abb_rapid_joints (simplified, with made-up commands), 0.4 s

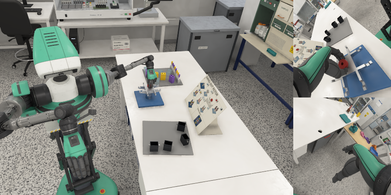R joints 106 23 -77 80 -110 91 -125, 556 -44 455, 0 0 -100, 100 0 0, 96, tips 15 -12 123, 21 106 124, 4 106 125, -13 107 122, -28 104 102. L joints -62 39 103 39 87 -108 -114, -189 698 143, 0 0 -100, -97 24 0, 30, tips 16 -25 124, 24 -70 125, 6 -71 125, -10 -43 56, -22 -42 51. Torso joints 416. Base. Camera 1168 -127 1245, -68 40 -61, 48 88 5
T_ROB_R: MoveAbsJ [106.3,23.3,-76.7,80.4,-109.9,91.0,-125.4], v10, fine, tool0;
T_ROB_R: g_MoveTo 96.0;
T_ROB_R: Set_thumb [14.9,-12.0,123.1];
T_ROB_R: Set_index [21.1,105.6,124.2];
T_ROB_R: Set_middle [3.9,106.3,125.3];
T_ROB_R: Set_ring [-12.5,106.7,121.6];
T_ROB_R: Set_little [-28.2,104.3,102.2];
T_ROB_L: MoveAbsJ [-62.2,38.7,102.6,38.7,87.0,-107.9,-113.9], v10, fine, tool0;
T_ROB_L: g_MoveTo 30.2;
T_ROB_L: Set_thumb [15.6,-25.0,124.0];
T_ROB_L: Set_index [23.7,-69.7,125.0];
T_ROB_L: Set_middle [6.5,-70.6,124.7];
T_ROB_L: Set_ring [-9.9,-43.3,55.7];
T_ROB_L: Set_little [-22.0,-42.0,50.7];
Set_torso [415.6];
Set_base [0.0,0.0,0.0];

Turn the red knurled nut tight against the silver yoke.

T_ROB_R: MoveAbsJ [106.2,23.4,-76.7,80.4,-109.9,91.0,-125.4], v10, fine, tool0;
T_ROB_L: MoveAbsJ [-59.0,31.5,104.7,50.8,86.7,-102.3,-97.6], v150, fine, tool0;
T_ROB_L: g_MoveTo 31.4;
T_ROB_L: Set_thumb [15.9,-23.6,124.2];
T_ROB_L: Set_index [23.9,-70.7,124.9];
T_ROB_L: Set_middle [6.5,-71.7,125.0];
T_ROB_L: Set_ring [-10.2,-42.7,55.9];
T_ROB_L: Set_little [-21.6,-42.0,50.6];
Set_base [0.1,0.1,0.0];
